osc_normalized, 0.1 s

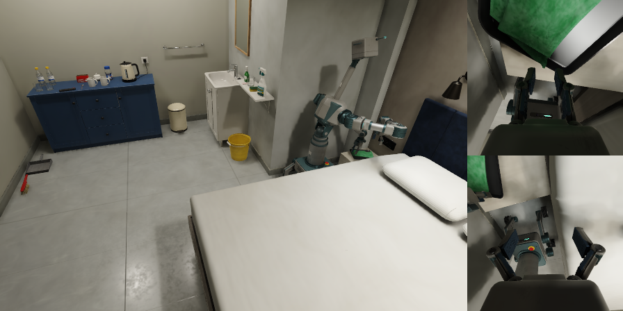R 432 -239 697, 0 -2 -100, -20 -98 2, 96. L 498 36 400, -17 1 -99, 13 -99 -3, 36. Base. Camera -1431 -1812 1956, 25 79 -57, 95 -30 0

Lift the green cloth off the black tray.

[0.000, 0.000, 0.000, 0.000, 0.000, 0.000, -1.00, 0.002, -0.004, 0.010, -0.021, 0.035, -0.014, 0.26, 0.000, 0.000, 0.000]
